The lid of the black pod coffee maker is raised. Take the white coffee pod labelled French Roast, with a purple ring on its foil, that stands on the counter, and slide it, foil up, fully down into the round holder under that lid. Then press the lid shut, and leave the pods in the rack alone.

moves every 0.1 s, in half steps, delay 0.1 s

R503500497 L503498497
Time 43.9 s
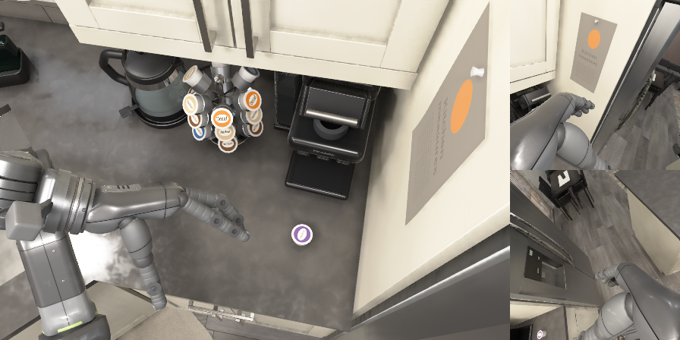C569 R475651153526554580572544447096t515488623i521606624m504606625r487607622l472604602e430669074 L478642272552561441424502436096t515512623i521394624m504394625r487393622l472396602e403681311

Lm500502500
Li498500500m500519499r500511501l500502501
Li496500500m500544485r500542494l502524507
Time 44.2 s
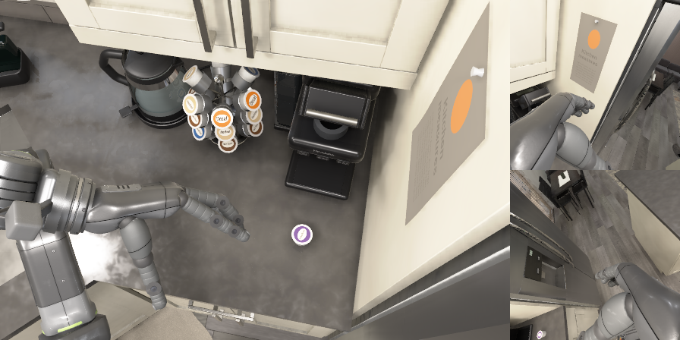C569 R475651153526554580572544447096t515488623i521606624m504606625r487607622l472604602e430669074 L478642272552561440424502436096t515512623i521394624m504396625r487394622l472396602e403681311

Li495500500m502554462r502563467l506554496
Lm502539457r503549448l507560468
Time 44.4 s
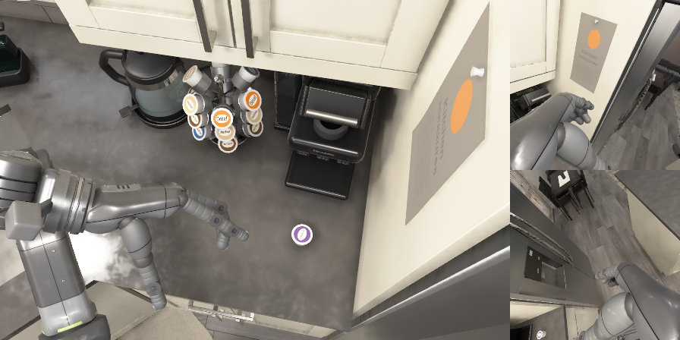C569 R475651153526554580572544447096t515488623i521606624m504606625r487607622l472604602e430669074 L478642272552561440424502436085t515512623i518395624m504430616r487425619l473413608e403681311

Li498500500m502516471r502521458l505536455
Ll501510466
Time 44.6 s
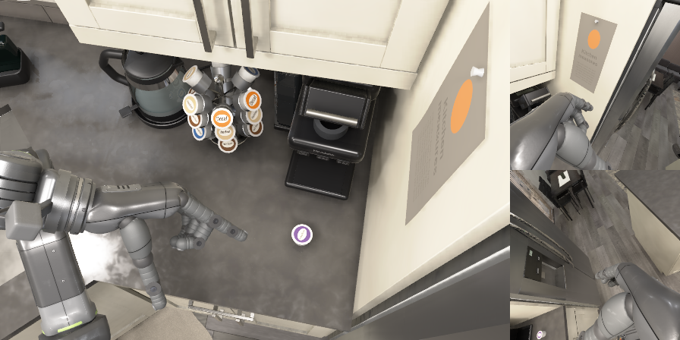C569 R475651153526554580572544447096t515488623i521606624m504606625r487607622l472604602e430669074 L478642272552561440424502436072t515512623i516396624m506455584r490460579l478460585e403681311

Lm500501494l500499485
Li500501500m500500495r500499495
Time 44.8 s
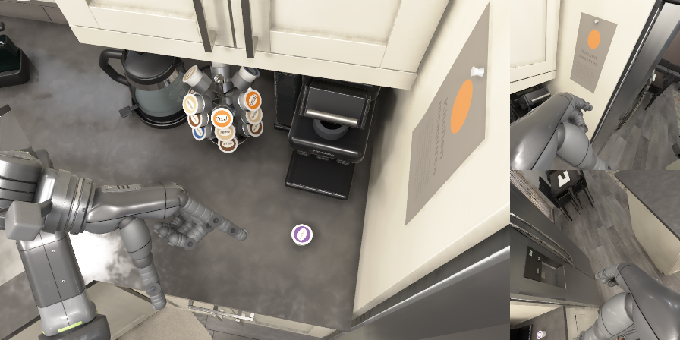C569 R475651153526554580572544447096t515488623i521606624m504606625r487607622l472604602e430669074 L478642272552561440424502436072t515512623i515395624m506457579r490461570l479462564e403681311

L498498509501502496500t500494501i500506501r500499496l500499497
L492498527501504490500t500489501i500509501
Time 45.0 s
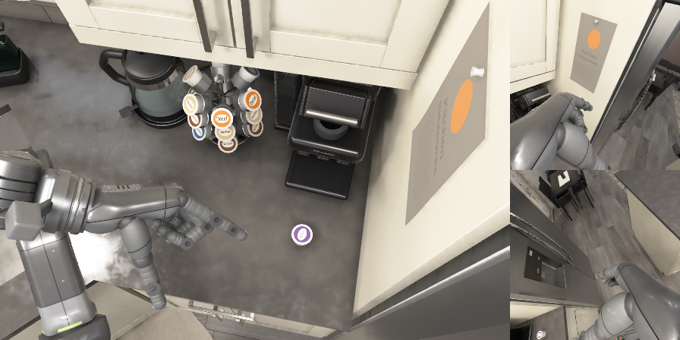C569 R475651153526554580572544447096t515488623i521606624m504606625r487607622l472604602e430669074 L478642272552561440424502436071t515512623i515396624m506457575r490460567l478461561e403681311

L483500556503506479500t500492501i500509501
L480502581504508469500t500494500l501500500
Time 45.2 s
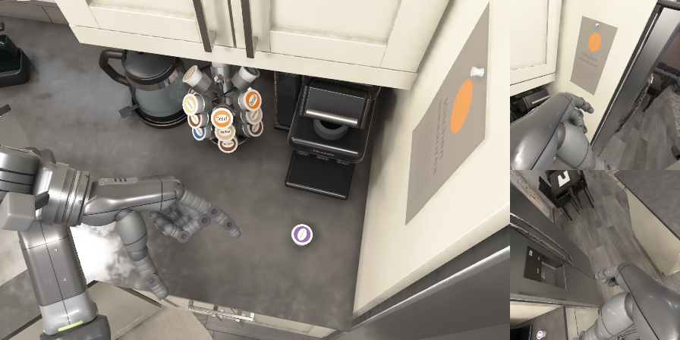C569 R475651153526554580572544447096t515488623i521606624m504606625r487607622l472604602e430669074 L477642276554559440423506437059t515504624i515403625m506456574r490460566l478461560e403683313

L481504589507510461500t500496501i500506501l501500500
L486504583511512460500t500491501i500509501m500500497r500500497l501500498
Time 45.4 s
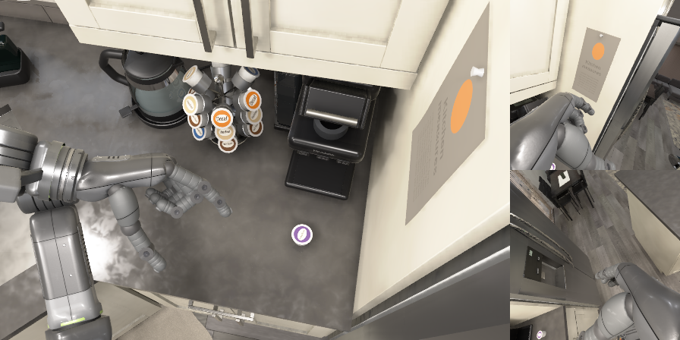C569 R474651153526554580572544447096t515488623i521606624m504606625r487607622l472604602e430669074 L475642284558553439422516439055t515501624i515406625m506456574r490460566l479461560e406691317

L493502566517510459500t499500500i500499500m501500500r501500500l500501500
L499498550520506462500t500502499m500500501r500500501l500500501
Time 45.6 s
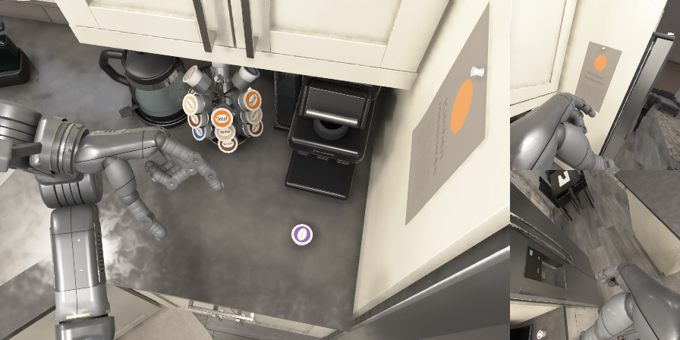C569 R474651154526554580572544447096t515488623i521606624m504606625r487607622l472604602e430669074 L473642292563547438423528443048t515497625i515412626m506456573r490460565l479461559e412701321

L502494537522500463500l500500501
L503490530523494464500
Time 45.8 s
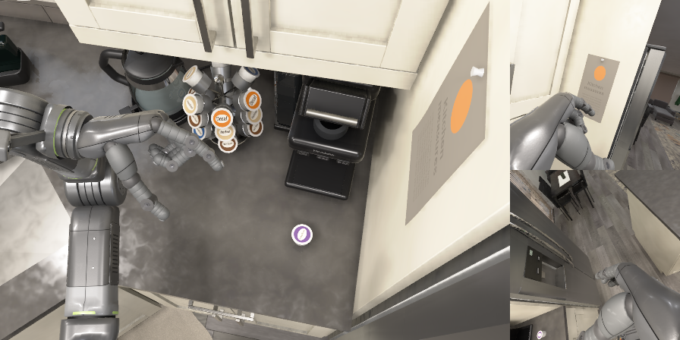C569 R475651154526554580572544447096t515488623i521606624m504606625r487607622l472604602e430669074 L474642297568543440426542447053t515499624i515407626m506456574r490460566l479461560e420708323

L505488525523488464500
L506490527523482467500
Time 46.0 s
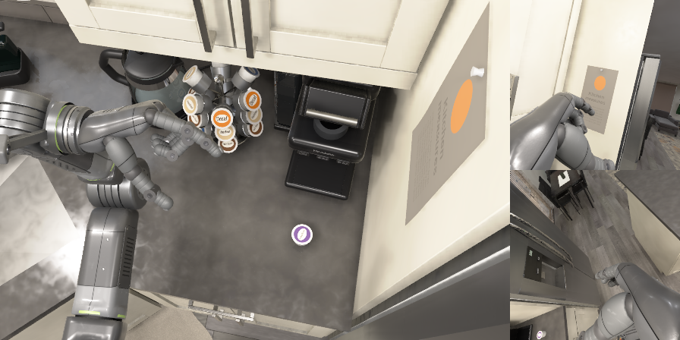C569 R475651153526554580572544447096t515488623i521606624m504606625r487607622l472604602e430669074 L474641300574539445433554449054t515500624i515406626m506456574r490460566l479461560e429713323

L512496529515474471500
L518504534505468476500
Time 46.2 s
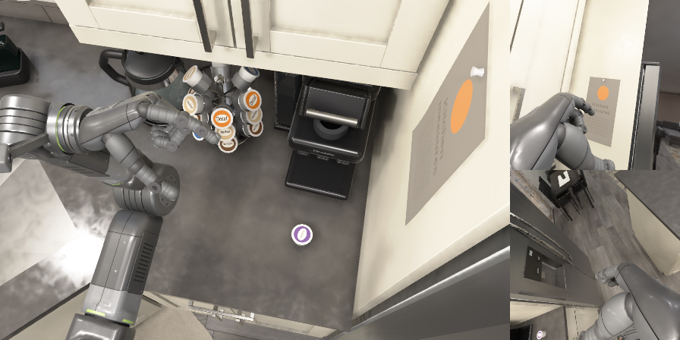C569 R475651153526554580572544447096t515488623i521606624m504606625r487607622l472604602e430669074 L474640303581534452443565449054t515500624i515406626m506456574r490460566l479461560e442714321

Re500500500 L525514538493464481500e581528468
L530524539485464484500e562542472
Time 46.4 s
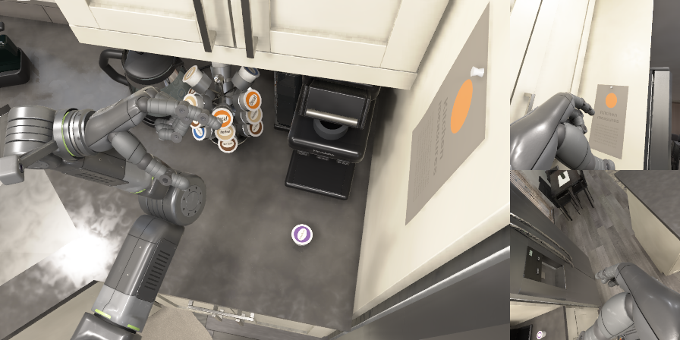C569 R475651153526554580572544447096t515488623i521606624m504606625r487607622l472604602e430669074 L476640307588527461454569444054t515500624i515406626m506456574r490460566l479461560e453715317

L538534539475466486500e564550466
L544542535470470489500e563552462
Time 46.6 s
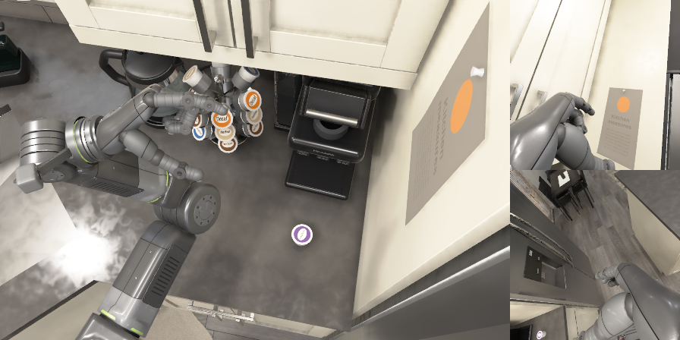C569 R475651153526554580572544447096t515488623i521606624m504606625r487607622l472604602e430669074 L479642312593520470465568435054t515500624i515406626m506456574r490460566l479461560e459718315

L547546531465474491500
L548552524464476490500
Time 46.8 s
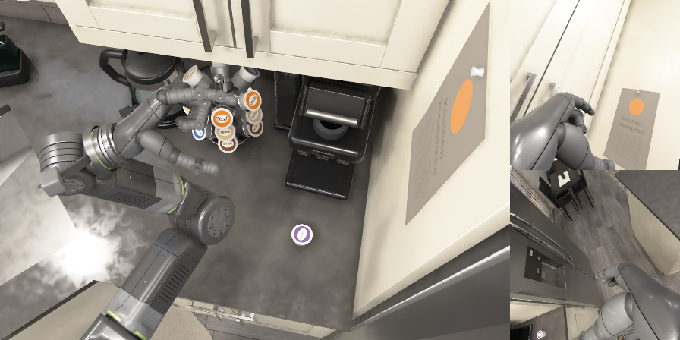C569 R475650154526554580572544447096t515488623i521606624m504606625r487607622l472604602e430669074 L483646316596514477474561426054t515500624i515406626m506456574r490460566l479461560e466723311

L550554519464478490500
L548558518463480491500
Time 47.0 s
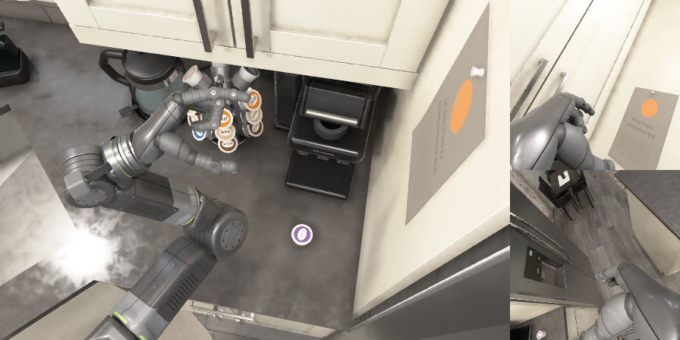C569 R475651153526554580572544447096t515488623i521606624m504606625r487607622l472604602e430669074 L488651318598507483482553417054t515500624i515406626m506456574r490460566l479461560e472729307

L546562514463480491500
L545568510461480490500
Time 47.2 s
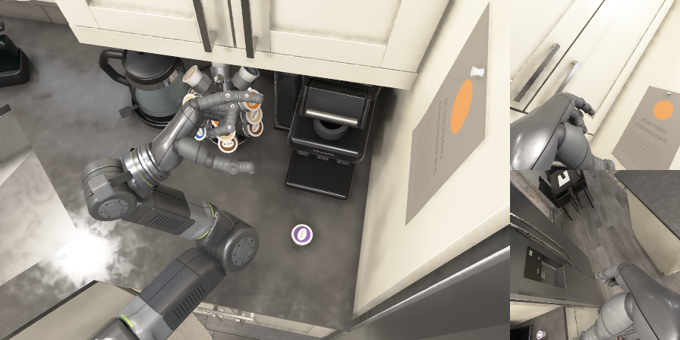C569 R475651153526554580572544447096t515488623i521606624m504606625r487607622l472604602e430669074 L492657321599503489489542410054t515500624i515406626m506456574r490460566l479461560e477735301

L543572506461480490500
L543576503461480490500
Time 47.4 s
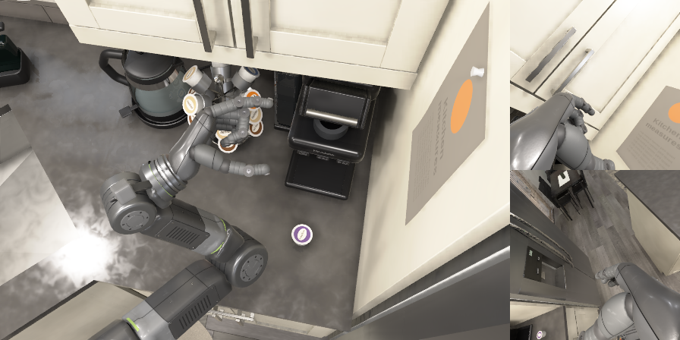C569 R475651153526554580572544447096t515488623i521606624m504606625r487607622l472604602e430669074 L497664322600498496496531405054t515500624i515406626m506456574r490460566l479461560e480742295

L540580497463480491500
L539584492463480491500
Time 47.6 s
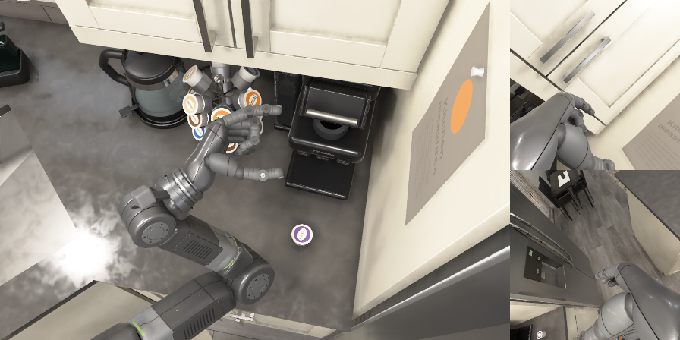C569 R475651153526554580572544447096t515488623i521606624m504606625r487607622l472604602e430669074 L501671323600494503504518402054t515500624i515406626m506456574r490460566l479461560e483748288

L535588488463480491500
L533594484463478491500
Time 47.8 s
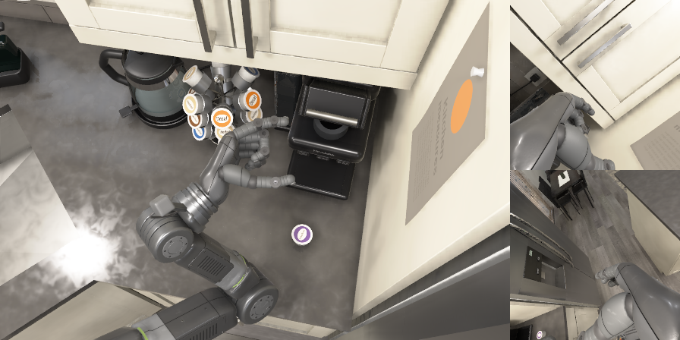C569 R475651153526554580572544447096t515488623i521606624m504606625r487607622l472604602e430669074 L504679322599492510510506401054t515500624i515406626m506456574r490460566l479461560e485756280

L528600477464476493500e490578393
L526604473464474495500e480576389
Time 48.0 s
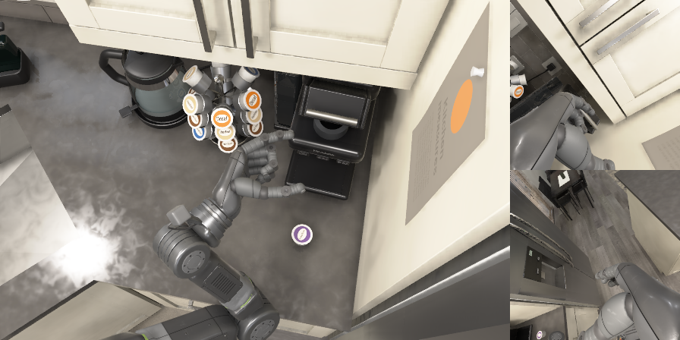C569 R475651153526554580572544447096t515488623i521606624m504606625r487607622l472604602e430669074 L507688321598491518518493402054t515500624i515406626m506456574r490460566l479461560e486763270

L523610467466474499500e458580405
L520616465469474502500e432586432
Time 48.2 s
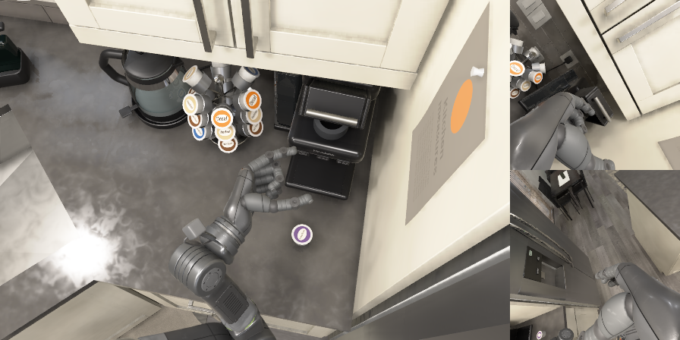C569 R475651153526554580572544447096t515488623i521606624m504606625r487607622l472604602e430669074 L509699319596492527526482405054t515500624i515406626m506456574r490460566l479461560e484770260

L516618463472474508500e409588468
L512618465477474512500e400578495
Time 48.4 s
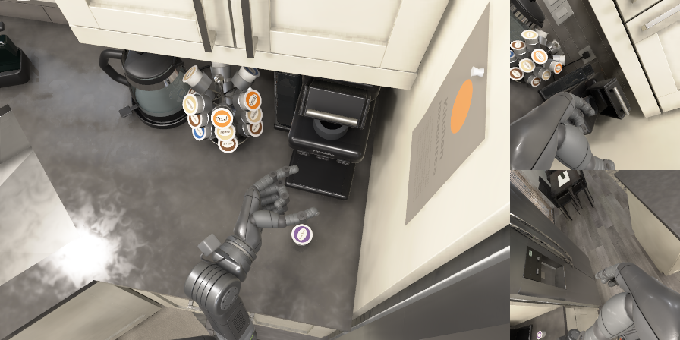C569 R475651153526554580572544447096t515488623i521606624m504606625r487607622l472604602e430669074 L511710316593496536534473410054t515500624i515406626m506456574r490460566l479461560e478778252

L510618467480474517500e399564515
L508620470485474524500e403552532
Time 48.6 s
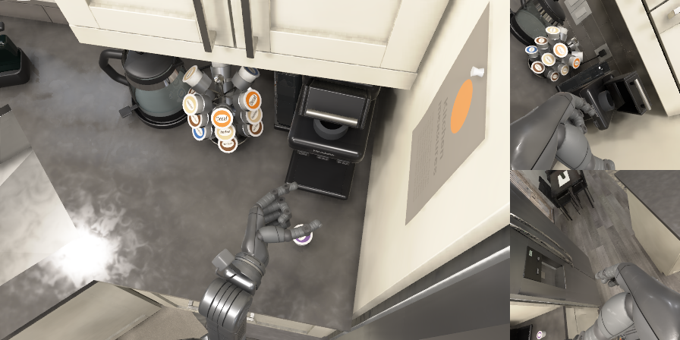C569 R475651153526554580572544447096t515488623i521606624m504606625r487607622l472604602e430669074 L512722313590503544542468415054t515500624i515406626m506456574r490460566l479461560e469786251

L504618474491476529500e414538526
L498620477494478534500e425532501
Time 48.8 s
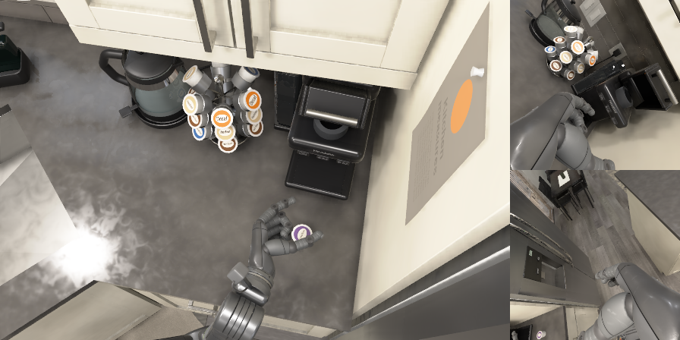C569 R475651153526554580572544447096t515488623i521606624m504606625r487607622l472604602e430669074 L512733310585512551552468421054t515500624i515406626m506456574r490460566l479461560e459791253

L495618482497480537500e435528480
L490614484500482540500e442522476
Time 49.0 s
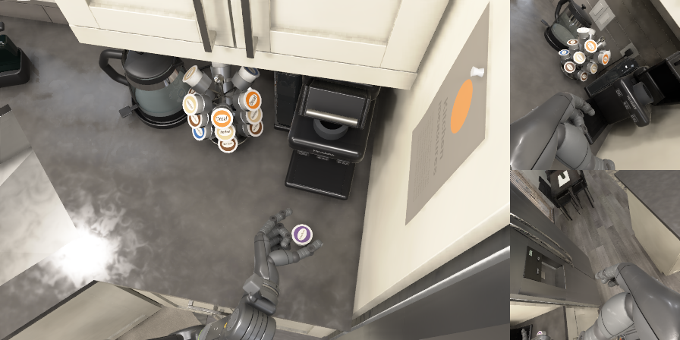C569 R475651153526554580572544447096t515488623i521606624m504606625r487607622l472604602e430669074 L512745309579522557561473425054t515500624i515406626m506456574r490460566l479461560e452795254

L484612488503484542500e438520480
L478608492504486541500e439516484
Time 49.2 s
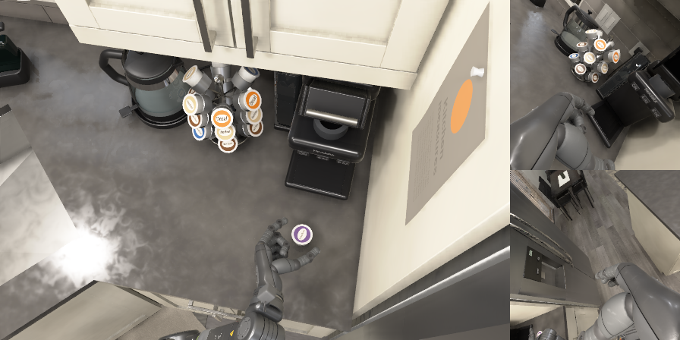C569 R475651153526554580572544447096t515488623i521606624m504606625r487607622l472604602e430669074 L510757307572532562568482429054t515500624i515406626m506456574r490460566l479461560e446797252

L478588494505488534500e448512489
L484562494505492525500
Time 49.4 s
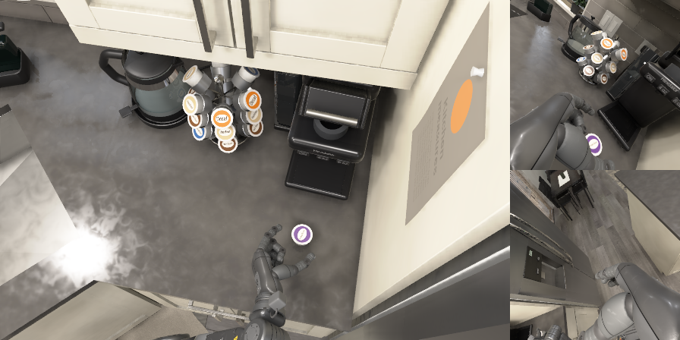C569 R475651153526554580572544447096t515488623i521606624m504606625r487607622l472604602e430669074 L508767307565539565573492432054t515500624i515406626m506456574r490460566l479461560e440799250

L491532495502496515500
L497514497
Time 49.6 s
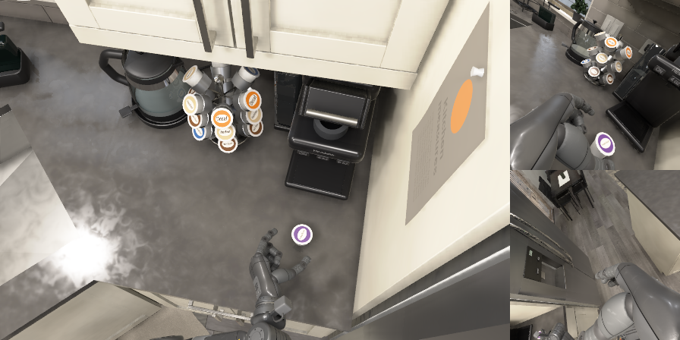C569 R475651153526554580572544447096t515488623i521606624m504606625r487607622l472604602e430669074 L506772306560543568575499434054t515500624i515406626m506456574r490460566l479461560e436800249

hold
hold
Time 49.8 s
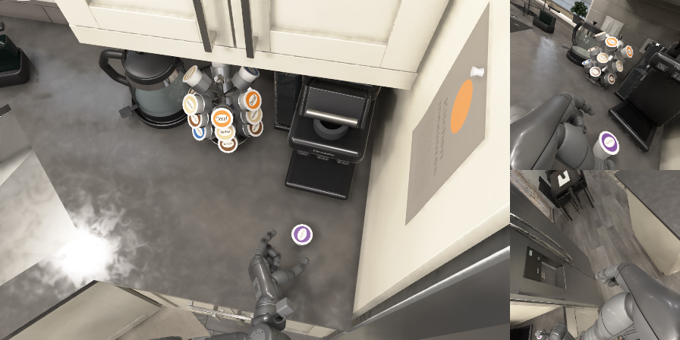C569 R475651153526554580572544447096t515488623i521606624m504606625r487607622l472604602e430669074 L506773306559544568575500434054t515500624i515406626m506456574r490460566l479461560e435800249

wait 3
L502496501
hold
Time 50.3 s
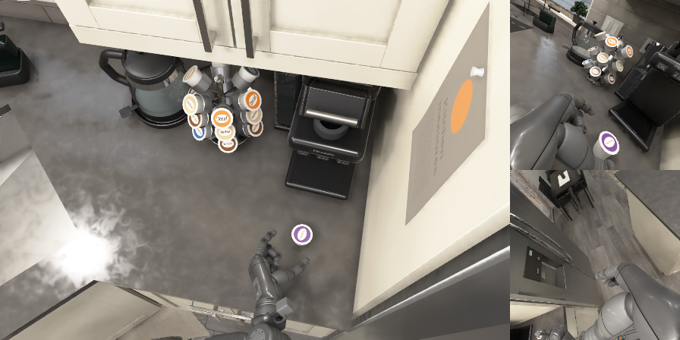C569 R475651153526554580572544447096t515488623i521606624m504606625r487607622l472604602e430669074 L506773306559544568575500434054t515500624i515406626m506456574r490460566l479461560e435800249

hold
hold
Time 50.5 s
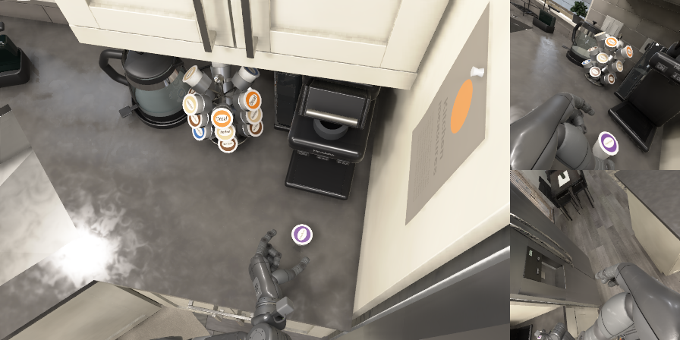C569 R475651153526554580572544447096t515488623i521606624m504606625r487607622l472604602e430669074 L506773306559544568575500434054t515500624i515406626m506456574r490460566l479461560e435800249

L515518516t500495500i500502500
L529536531t500494500i500504500
L537548537t500494500i500504500e507498519
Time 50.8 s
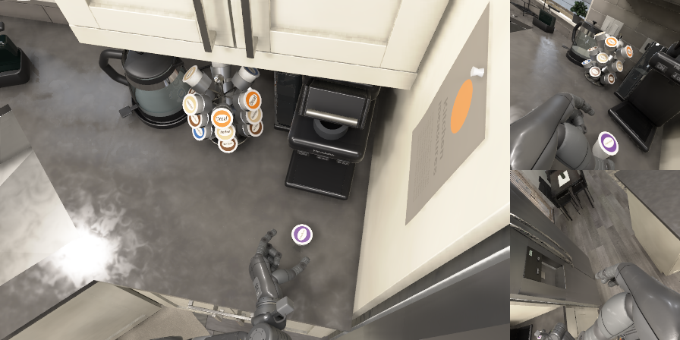C569 R475651153526554580572544447096t515488623i521606624m504606625r487607622l472604602e430669074 L507774307559544568575500434053t515499624i515407626m506456574r490460566l479461560e435800249

L534542535t500494500i500504500e504496532
L526534528t500494500i500504500e500494537
